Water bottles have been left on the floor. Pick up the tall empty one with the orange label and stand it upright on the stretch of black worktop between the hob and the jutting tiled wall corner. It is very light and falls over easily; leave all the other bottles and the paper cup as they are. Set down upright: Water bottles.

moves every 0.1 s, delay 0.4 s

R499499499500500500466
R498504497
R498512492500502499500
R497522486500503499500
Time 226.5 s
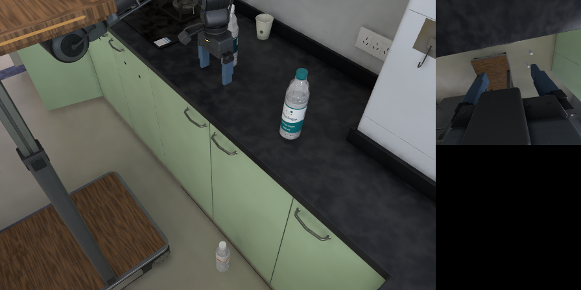C548 R493653459500600500561500421094e459609540

R496531482501503499500
R496538479501504498500
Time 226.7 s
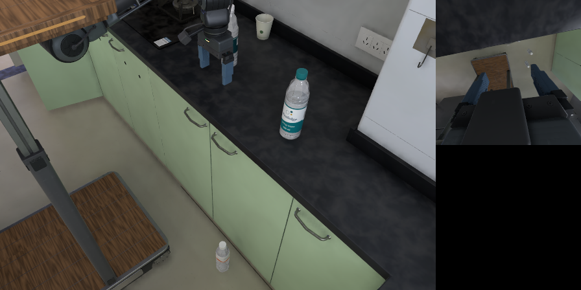C548 R493653459500600500561500421094e459609540

R497543477500505498500
R498545476500505498500
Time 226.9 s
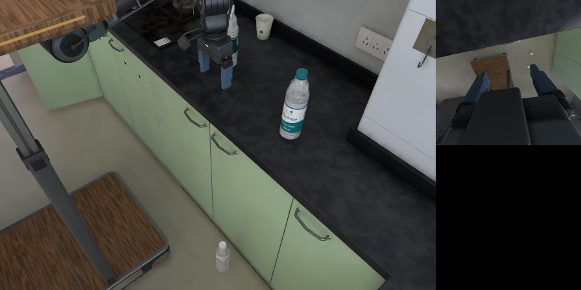C548 R492657457500600500560499420087e459611539

R498546476500504498500
R499546476500504498500
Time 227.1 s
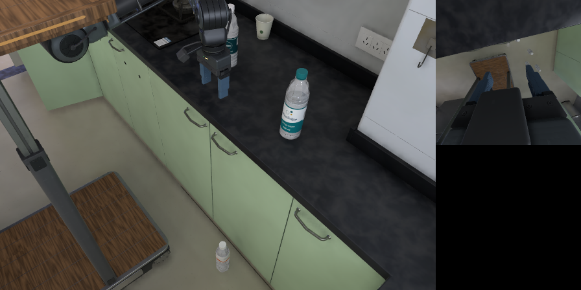C548 R492665452501600501558500419069e462614537

R500546477500505498500
R500546478500505498500
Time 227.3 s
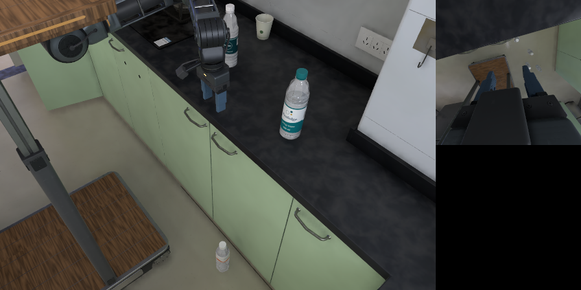C548 R491675447502600500555499416060e465619534

R500546478501504498500
R501546478501504498500e509530478
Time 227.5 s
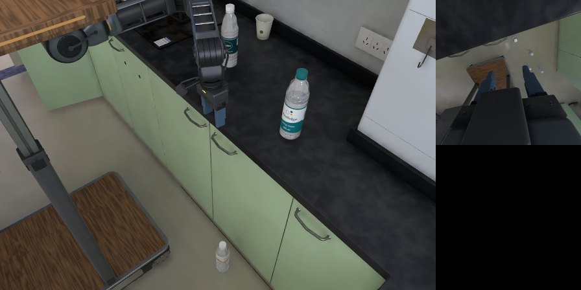C548 R491686442503600501552499415060e468624530

R502546478500505498500
R503546478500505498500
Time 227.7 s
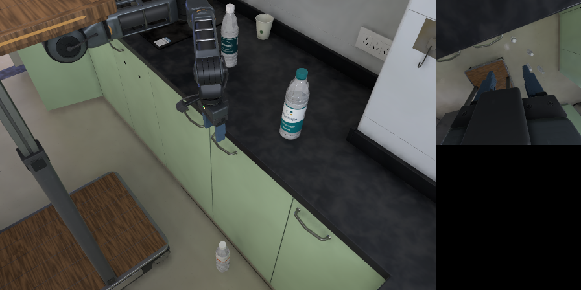C548 R491696437505600501549498413060e471630526

R503546479500504497500
R503546480500504497500
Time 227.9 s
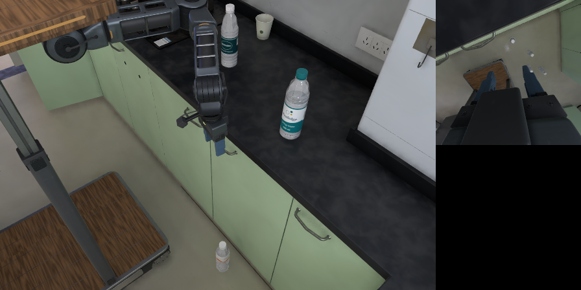C548 R492707432506600501546499411060e474635521

R503546480500505498500
R504547480500505498500
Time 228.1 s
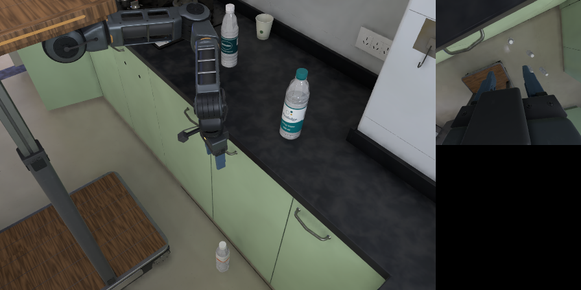C548 R492717428507600501543498410060e475642516

R504547480500505498500
R505547480500505497500e497530475
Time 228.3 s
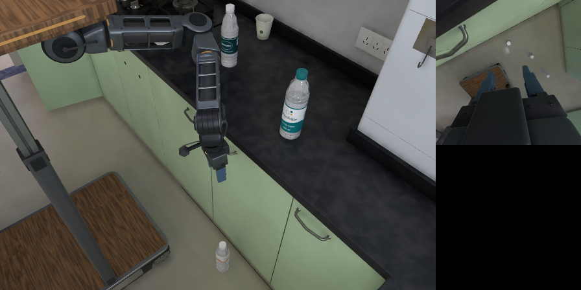C548 R493728423509600501540498408060e477648510

R506546481500506497500e495530475
R506547482500506497500
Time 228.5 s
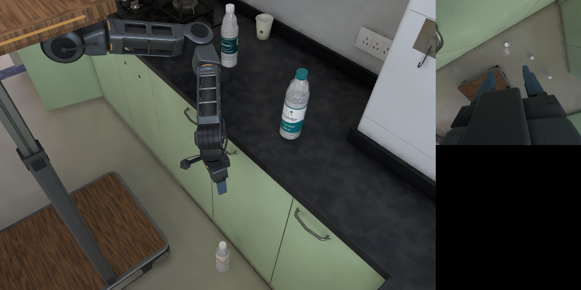C548 R494738418510600501536497407060e477654505

R506547482500506497500
R506548484501506497500
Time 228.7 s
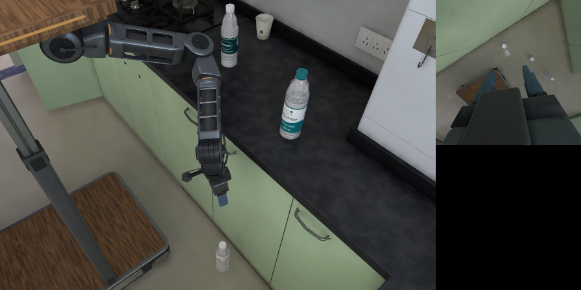C548 R495749414511599501533497406060e477660499

R507547485500507497500
R508547486500508497500
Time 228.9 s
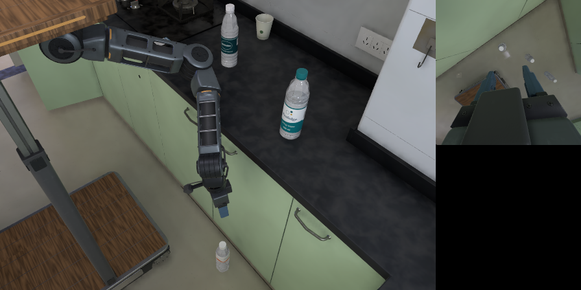C548 R496760410513599501528497404060e476666493

R508547487500508497500
R508548490501510496500
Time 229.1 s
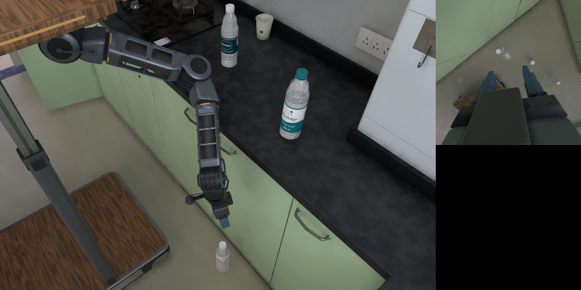C548 R498771406515599501524497403060e475672487

R508549495501512495500
R507546504501513494500
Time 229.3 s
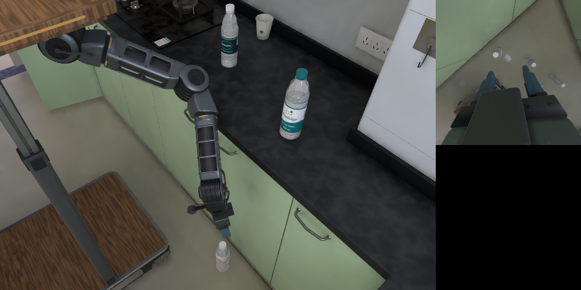C548 R499782403516599500518497402060e473677480

R505540514501515494500
R501535525501515494500
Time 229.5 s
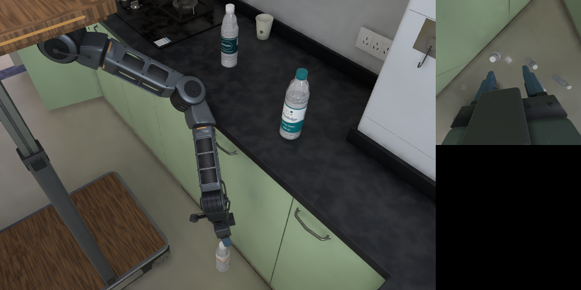C548 R501793400518598500512497401060e470683473

R497531534500512495500
R493528535500507497500
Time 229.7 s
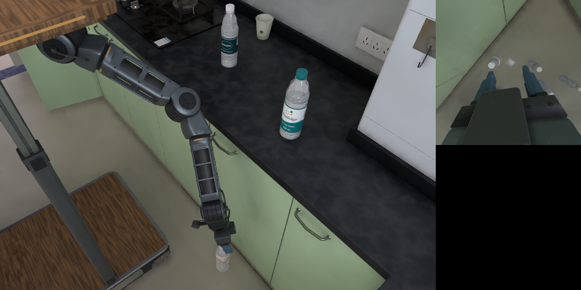C548 R502804400522598499502498400060e465688467

R491526531
R492522524
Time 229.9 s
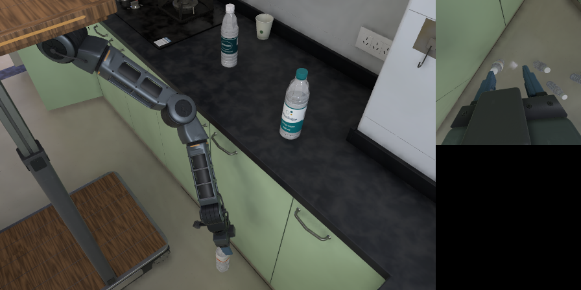C548 R503813404526597497491499400060e462693464

R494517516
R496510509
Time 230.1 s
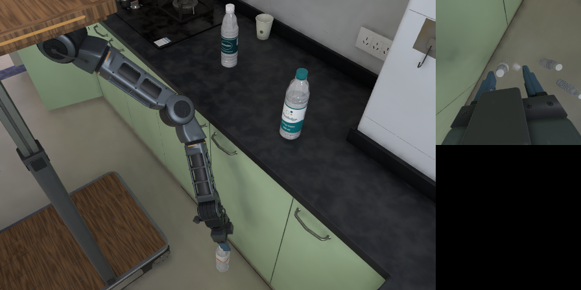C548 R502820411528596495483500402060e460697468

R498503504
hold
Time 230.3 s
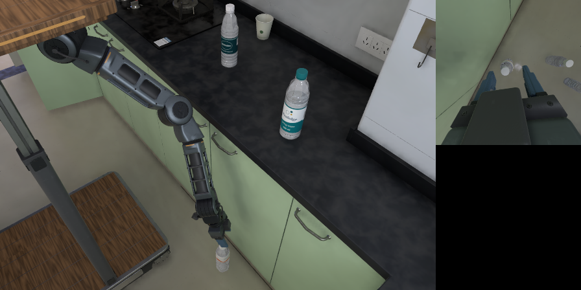C548 R500826417529596495482500402060e458700472

hold
hold
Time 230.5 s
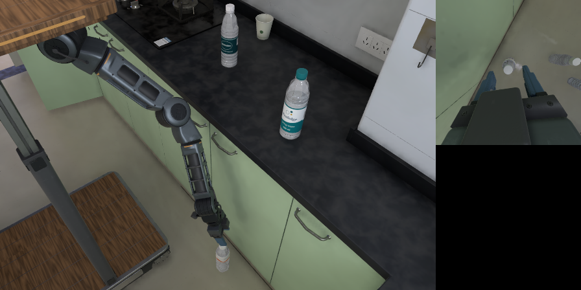C548 R499830420529596495482500402060e456702472

hold
hold
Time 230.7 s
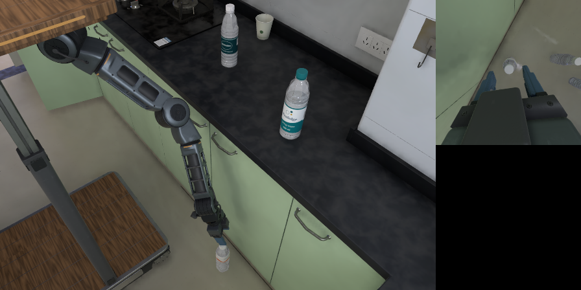C548 R499830421529596495482500402060e455703472

R500496499
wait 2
R499500500
R496509502
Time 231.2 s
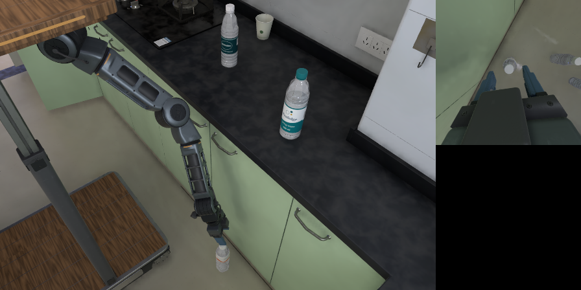C548 R499830421529596495482500402060e455703473

R494518503
R494518503
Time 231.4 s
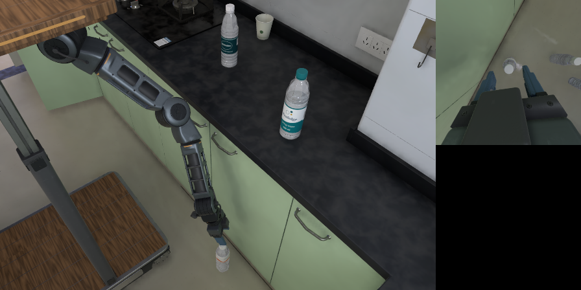C548 R499830421529596495482500402060e455703473

R496512503
R498505502
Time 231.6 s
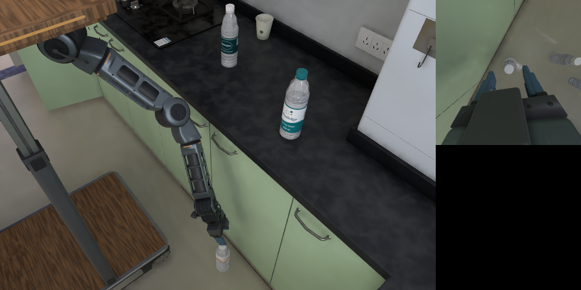C548 R499830421529596495482500402060e455703473

hold
hold
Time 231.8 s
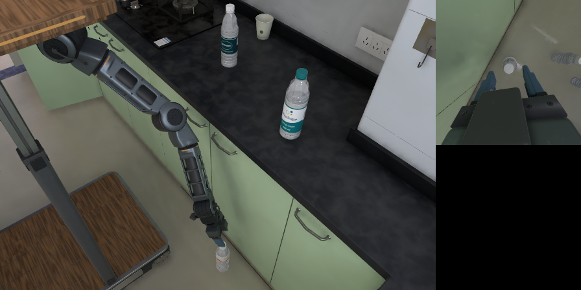C548 R497835421529596495482500402060e452706470

hold
R500503500e499506502
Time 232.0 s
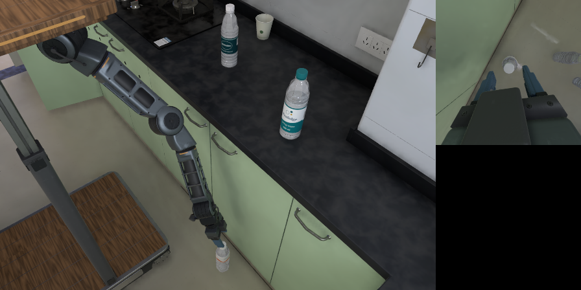C548 R497838422529596495482500402060e450708468

R500511500e499515502
R500519500e498521499
R500523500e496524494
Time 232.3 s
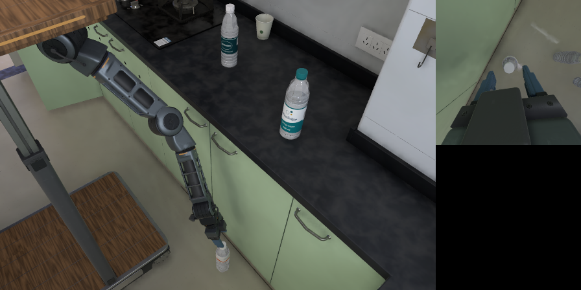C548 R496838422529596495482500402060e449708468

R499524500e495524493
R499521499e497522497
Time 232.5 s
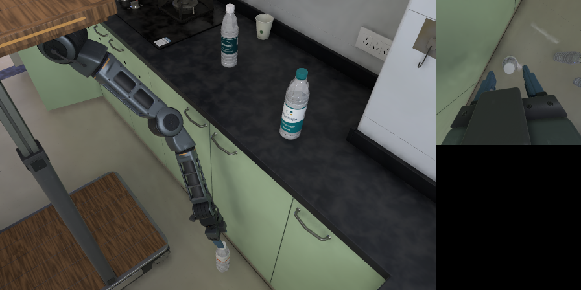C548 R496840422529596495482500402060e449709468

R500516500e502519503
R500510500e508513510
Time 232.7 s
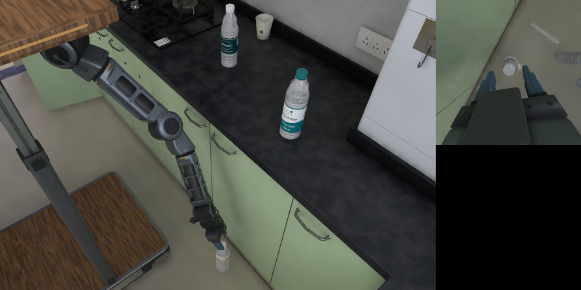C548 R497845422529596495482500402060e448714467

Re506506508
hold
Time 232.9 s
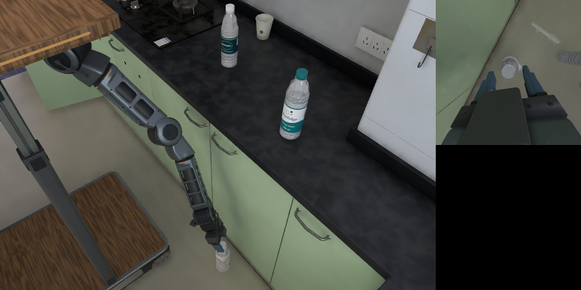C548 R496850422529596495482500402060e447719466

hold
hold
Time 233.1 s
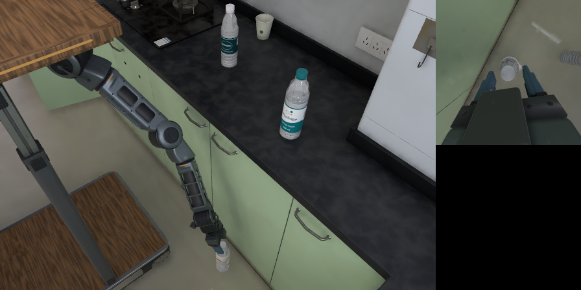C548 R497854422529596495482500402060e447723466

hold
R500498500500501500460
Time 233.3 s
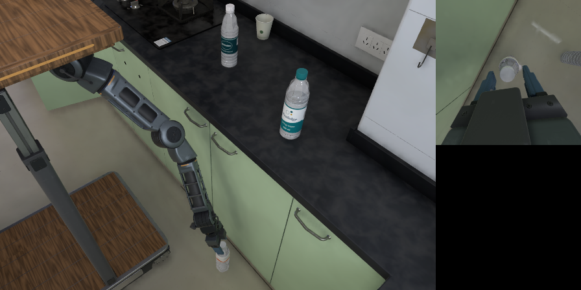C548 R497854422529596495482500402060e449725468

hold
hold
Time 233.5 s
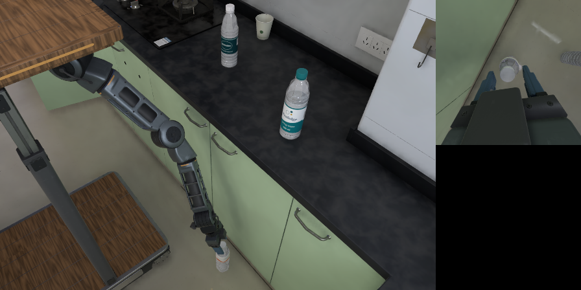C548 R497854422529596495482500402060e449725468

hold
hold
hold
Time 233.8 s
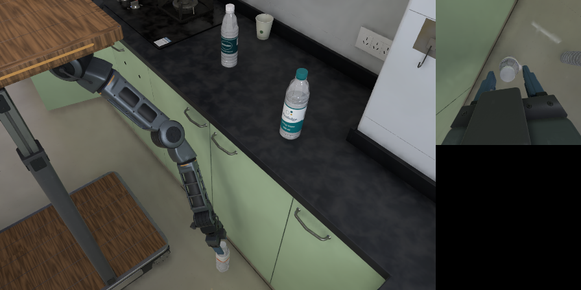C548 R497854422529596494482500402060e449725468

hold
hold
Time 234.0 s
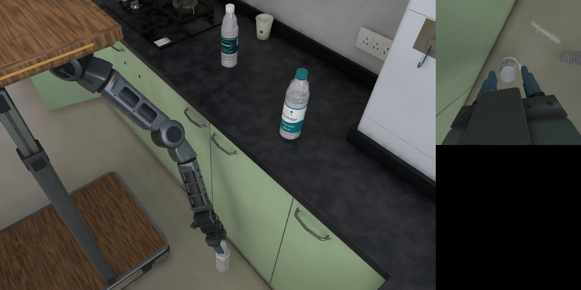C548 R497854422529596494481500402051e449725468

R500494498
R501484494
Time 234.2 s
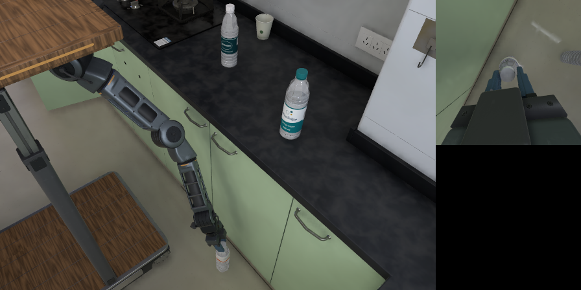C548 R497854422529596494481500402033e449725468

R503473486
R504467476
